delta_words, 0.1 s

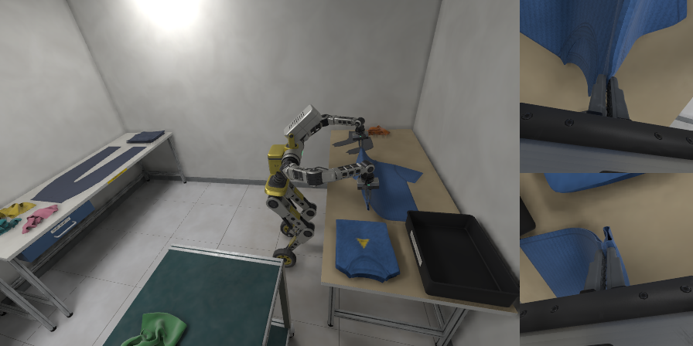R 513 956 1113, 13 99 -3, -96 13 26, 4. L 679 956 1719, 13 99 -4, -96 14 26, 4. Base. Camera 1913, -7 54 84, 99 13 0

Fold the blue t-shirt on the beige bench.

R left 4 up 39 away 1 tipnear 1 tipright 4 close 1 L left 4 up 40 away 1 tipnear 1 tipright 4 open 1 B500500500
